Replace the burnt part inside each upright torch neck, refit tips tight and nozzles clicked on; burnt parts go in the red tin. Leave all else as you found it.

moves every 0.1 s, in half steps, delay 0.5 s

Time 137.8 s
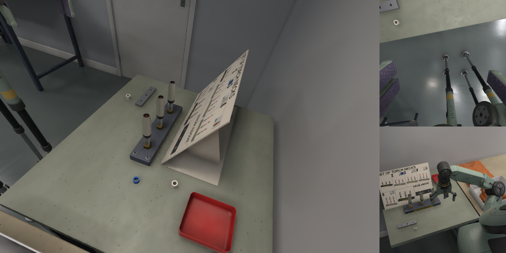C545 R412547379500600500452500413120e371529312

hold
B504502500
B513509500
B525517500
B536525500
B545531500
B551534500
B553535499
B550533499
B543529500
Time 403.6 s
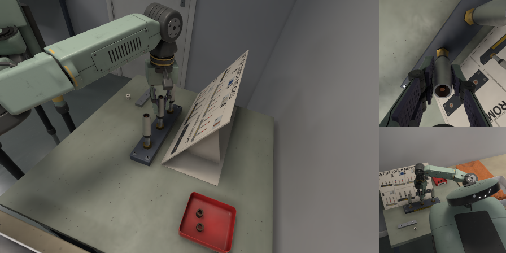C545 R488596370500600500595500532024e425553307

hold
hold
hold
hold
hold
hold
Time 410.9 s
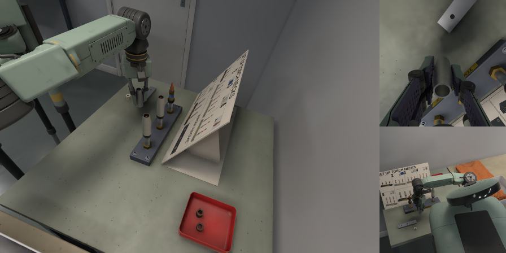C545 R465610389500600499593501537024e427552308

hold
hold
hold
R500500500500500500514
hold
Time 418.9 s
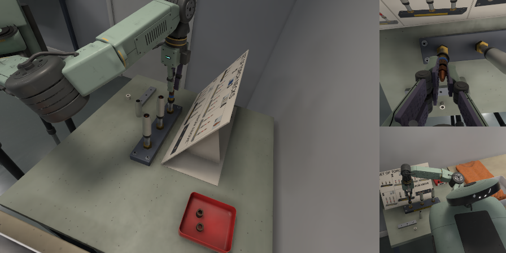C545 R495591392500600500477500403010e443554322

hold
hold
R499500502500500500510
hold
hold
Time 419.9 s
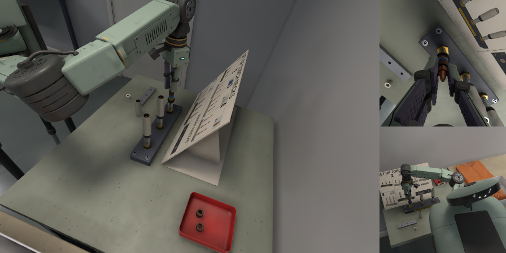C545 R495591392500600500553500415019e443554323

R500498500500600500500
R498498499500610500500
R500500500500612500500
R501500498500612500500e487476500
R500500500500612500500e494490498
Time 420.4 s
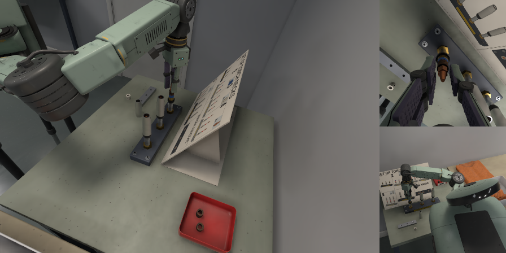C545 R495592392500600500524500403021e442552323

R500500500500614500500e499500498
R499500502502614501500e501504498
R500500500500612500500
R500500500500614500500e500502500
R500500500500612500500
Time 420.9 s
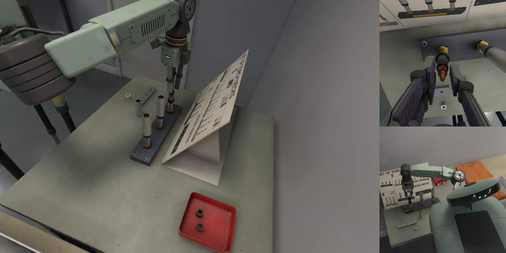C545 R495591392500600500432500427020e439546323

R500500500500614500500e502506499
R500500500500614500500e500498500
R500500500500616500500e503508497
R500500500500612500500e500500500
R500500500500612500500e502506499
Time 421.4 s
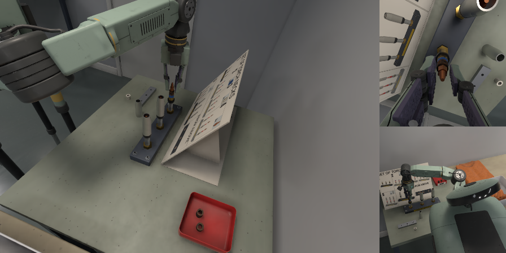C545 R495592392500600500400500508021e439545323

R500500500500614500500e500500500
R500500500500612500500e500500500
R500500500500612500500e499498502
R500500500500614500500e498494501
R500500500500612500500e500500500
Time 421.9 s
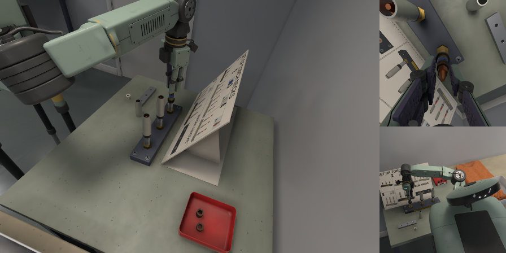C545 R495591392500600500464500593020e439546323

R500500500500614500500e499496502
R500500500500614500500e502506499
R500500500500614500500
R500500500500612500500e502502501
R500500500500592500500e502506499
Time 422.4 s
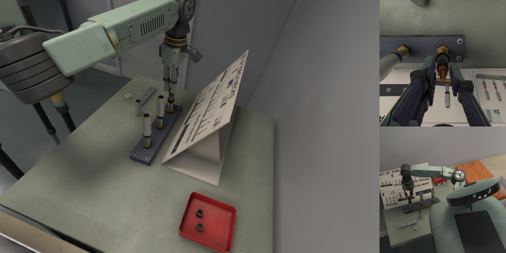C545 R495591392500600500558500581020e439545323

R500500500502548501500
hold
hold
R500500500500500500479
hold
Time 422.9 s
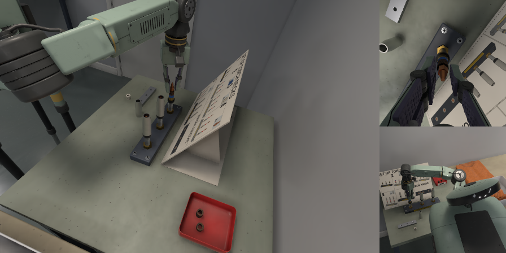C545 R495591392500600500600500508021e439546323

hold
hold
hold
hold
hold
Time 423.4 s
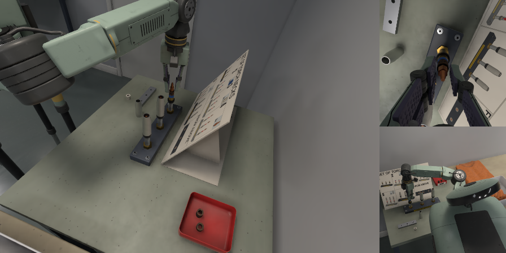C545 R495591392500600500600500503017e439546323

hold
hold
hold
R498500499499476502500
R498500499499432502500
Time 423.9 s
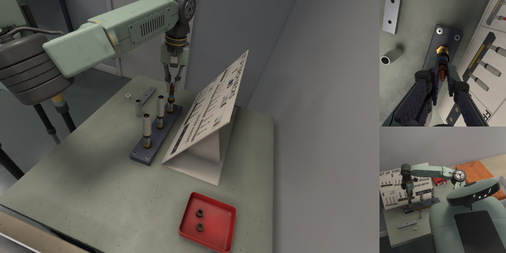C545 R495591392500600500600500503011e439546323

R498500499500398500500
R498500499500386500500
R498500499498384499500e518538501
R498500499500386500500
R498500499500386500500e504508501
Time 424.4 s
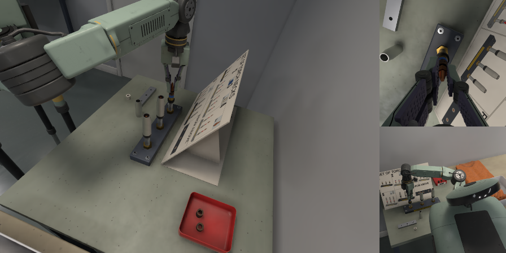C545 R495591392500600500597500523010e440547323

R498500499500384500500
R498500499500384500500e496490499
R500500500500384500500
R501500498500384500500e501504498
R501500498500384500500e496496499
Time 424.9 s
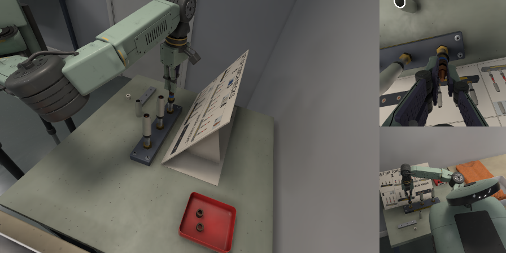C545 R495591392500600500533500595010e443554323

R501500498501388498500
R500500500501386498500e501504498
R500500500500384500500e498498499
R500500500500388500500
R500500500500388500500e496494499
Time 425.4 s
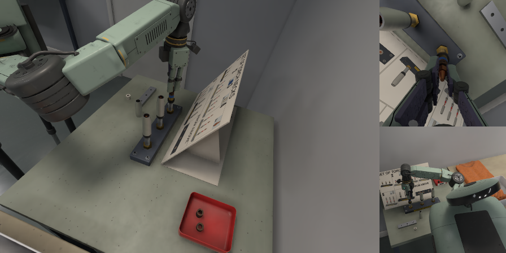C545 R495591392500600500429500571010e443554323

R500500500500386500500
R500500500500384500500e500498500
R500500500500384500500e498498499
R500500500501384498500
R500500500500384500500e500500500
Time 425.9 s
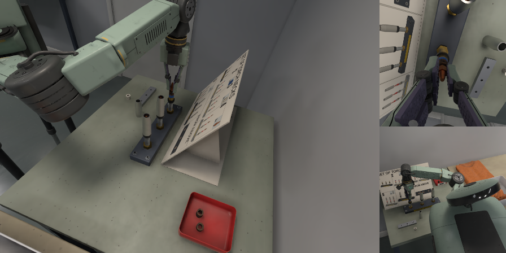C545 R495591392500600500401500487010e443554322

R500500500500386500500e500498500
R499500502500386500500e498496499
R499500502500384500500e498496499
R499500502500386500500
R499500502500412500500
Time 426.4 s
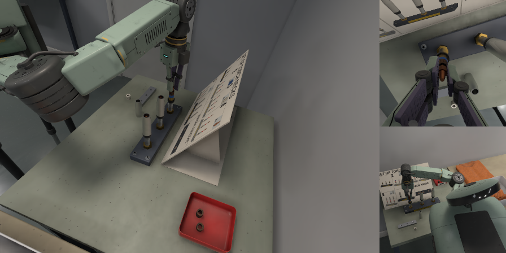C545 R495591392500600500459500409010e443555322

R499500502502454501500
R499500502502484501500
hold
hold
R499500502500502500510
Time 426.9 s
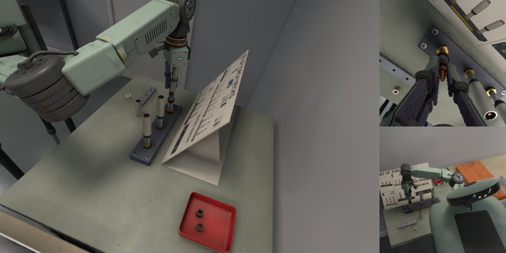C545 R495591392500600500551500414010e444556323

hold
R500500500
R501500498502500501500
R501500498502524501500
R500500500500566500500
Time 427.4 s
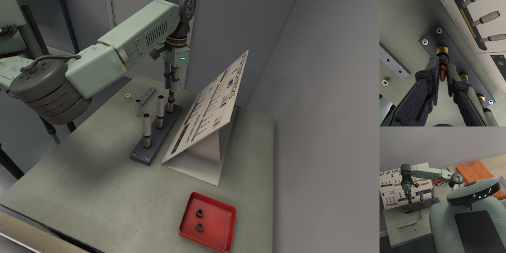C545 R495591392500600500557500418012e444556323

R500500500500600500500
R500500500500612500500e483462501
R500500500500614500500
R500500500500612500500
R500500500500614500500
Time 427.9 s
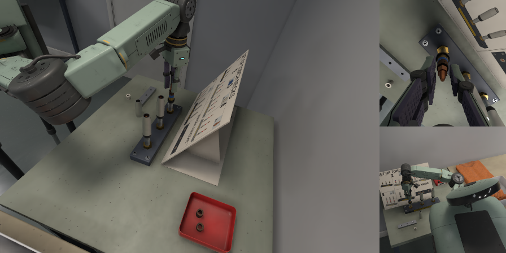C545 R495591392500600500530500405021e443555322

R498498499502612501500e496490501
R500498500502614501500e496494499
R500500500500614500500e503508497
R500500500500612500500
R500502500500612500500e501504498
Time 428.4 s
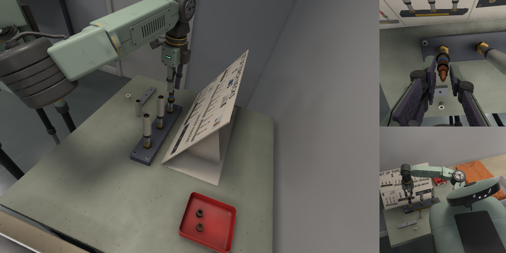C545 R495591392500600500443500418021e439546323

R501500498500614500500e498498499
R500500500500614500500e504508499
R500500500500614500500e500500500
R499500502500614500500e499498502
R500500500500614500500e499498502
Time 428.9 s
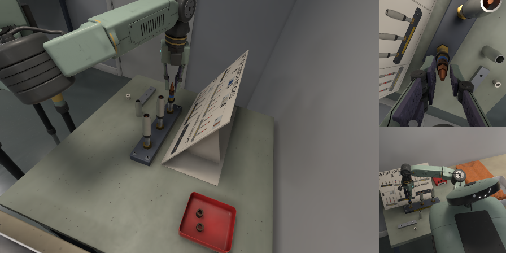C545 R495591392500600500400500504021e439545323

R500500500500612500500
R500500500500612500500e500500500
R500498500500612500500e500500500
R500500500500612500500e505512497
R500500500500612500500e500500500
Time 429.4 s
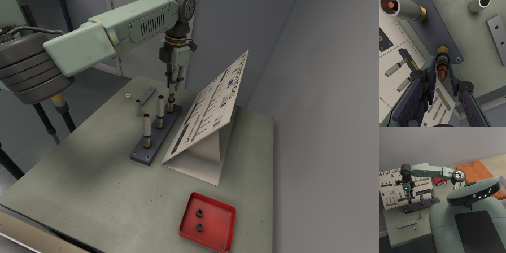C545 R495591392500600500459500591021e439545323

R500500500500612500500e502506499
R500500500500612500500
R500500500502616501500e501502498
R500500500500612500500e500502500
R500502500500590500500
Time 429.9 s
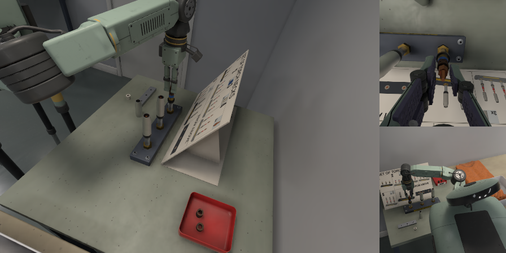C545 R495591392500600500547500588021e439545323

R500500500500548500500
hold
hold
R500502500500500500479
hold
